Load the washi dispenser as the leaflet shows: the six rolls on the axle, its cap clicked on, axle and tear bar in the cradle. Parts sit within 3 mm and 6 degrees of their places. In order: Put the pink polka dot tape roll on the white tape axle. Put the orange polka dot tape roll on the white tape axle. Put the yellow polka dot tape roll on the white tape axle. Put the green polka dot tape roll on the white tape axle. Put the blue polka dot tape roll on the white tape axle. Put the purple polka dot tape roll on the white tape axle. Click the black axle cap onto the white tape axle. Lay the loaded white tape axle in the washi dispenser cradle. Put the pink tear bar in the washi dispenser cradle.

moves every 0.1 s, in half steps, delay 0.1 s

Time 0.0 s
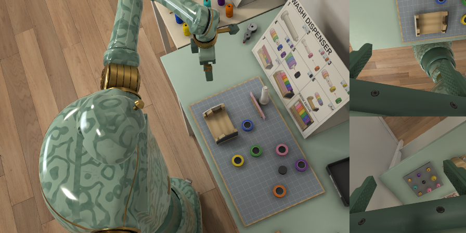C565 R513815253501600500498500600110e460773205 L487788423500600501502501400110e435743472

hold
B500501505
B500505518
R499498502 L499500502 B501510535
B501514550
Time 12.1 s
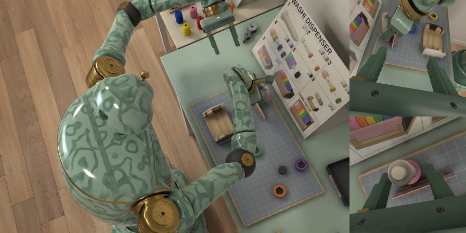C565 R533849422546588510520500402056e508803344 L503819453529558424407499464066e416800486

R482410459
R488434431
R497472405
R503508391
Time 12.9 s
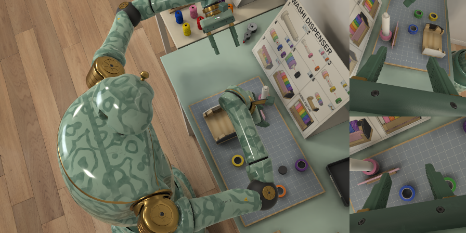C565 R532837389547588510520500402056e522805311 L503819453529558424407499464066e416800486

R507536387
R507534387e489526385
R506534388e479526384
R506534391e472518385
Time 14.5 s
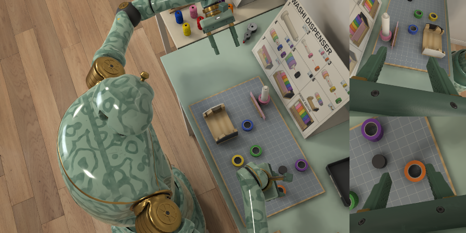C565 R541850336546588510520500402056e510807258 L503819453529558424407499464066e416800486

hold
hold
R499524499
R499548499
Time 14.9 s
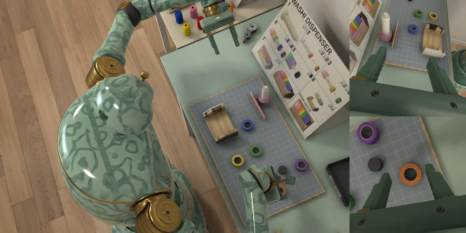C565 R541851335546588510520500402056e509808258 L503819453529558424407499464066e416800486

R500554500
R500544500
R500524500
R499508499
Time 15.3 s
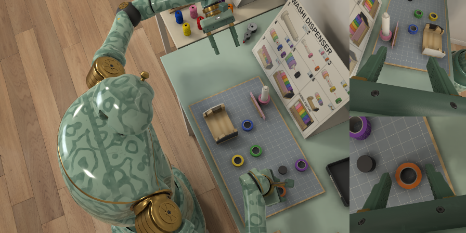C565 R542861335546588509520500402056e507812258 L503819453529558424407499464066e416800486

hold
R499500499500502500471
hold
hold
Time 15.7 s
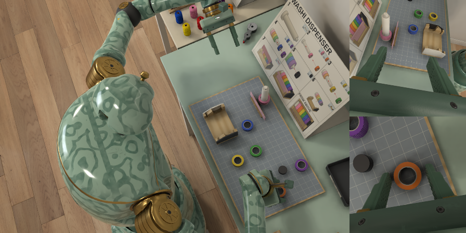C565 R542862335546588509519500402040e507812258 L503819453529558424407499464066e416800486

R499498501
hold
hold
hold
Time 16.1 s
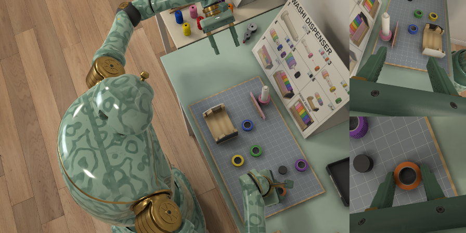C565 R541861335546588509519500402041e507812258 L503819453529558424407499464066e416800486

R495476524
R492456552
R489452578
R486460592
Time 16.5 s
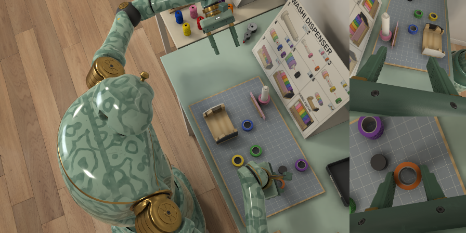C565 R540855345546588509519500402041e512813268 L503819453529558424407499464066e416800486

R485462599499500499500
R485462599
R485464599
R485464599
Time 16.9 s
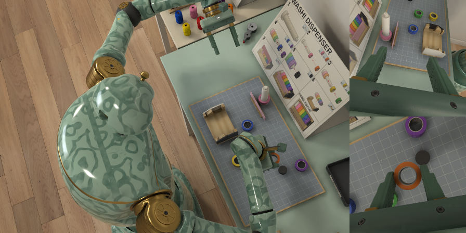C565 R537847366546588508519499402041e520812290 L503819453529558424407499464066e416800486

R485464599
R483464600
R483466600501498499500e496480602
R485464599e487480599
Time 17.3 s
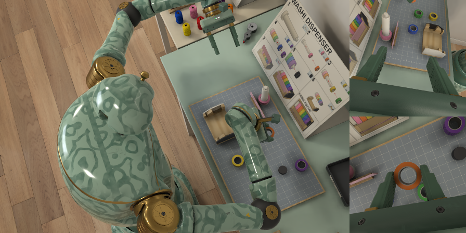C565 R534840387546588508519499402041e521807313 L503819453529558424407499464066e416800486

R485464596e482478596
R485466593
R486472580
R489476564
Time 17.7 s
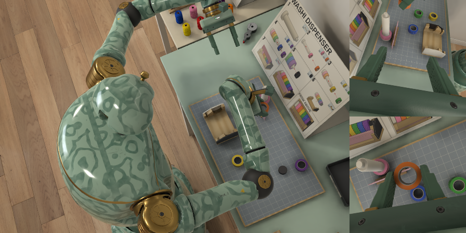C565 R531834406546588508520499402041e517801332 L503819453529558424407499464066e416800486

R492482544
R495488527
R498494513
hold
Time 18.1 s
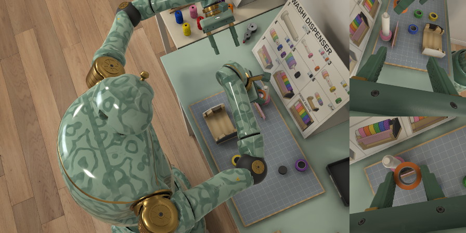C565 R530831413546588509520500402041e514799338 L503819453529558424407499464066e416800486

hold
hold
hold
R517500523
R532502547
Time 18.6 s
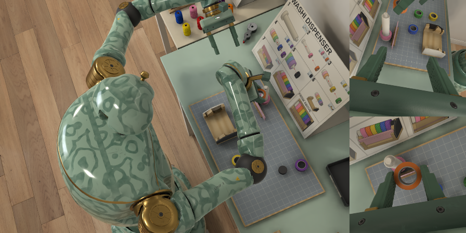C565 R531831415546588509520500402041e513799340 L503819453529558424407499464066e416800486

R531506548
R522510534
R511516517
R503524506
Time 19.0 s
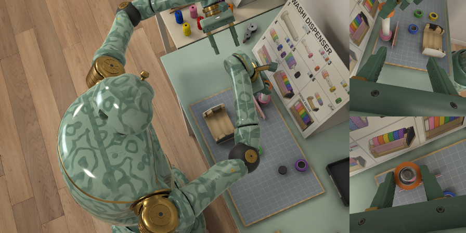C565 R536834422546588509520499402041e509798346 L503819453529558424407499464066e416800486

R499540501
R499554499
R499566499
R499570499
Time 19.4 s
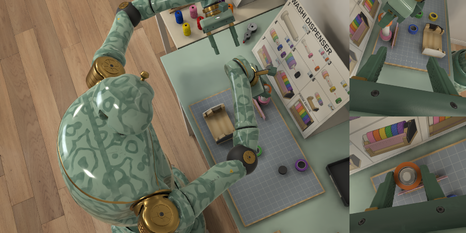C565 R536845422546588509520499402041e508803345 L503819453529558424407499464066e416800486

R499562499
R499548499500500500515
R500524500
R497508500
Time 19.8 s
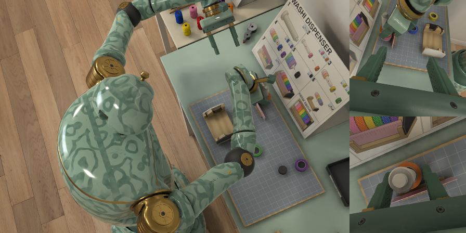C565 R536855422546588509520499402056e506807345 L503819453529558424407499464066e416800486

hold
hold
hold
R492464497
R483428494
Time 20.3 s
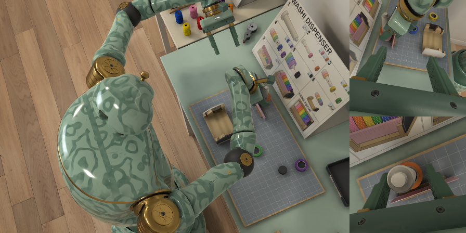C565 R536855422546588509520499402056e506806345 L503819453529558424407499464066e416800486

R476408490
R471408478
R462430453
R457460427
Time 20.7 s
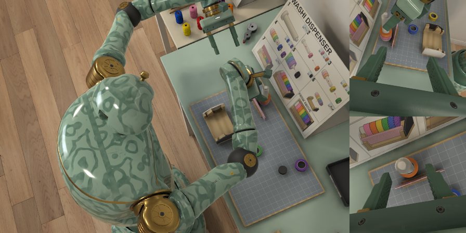C565 R529835417546588509520500402056e511802341 L503819453529558424407499464066e416800486

R459496412
R460522405
R462534403
R462536403
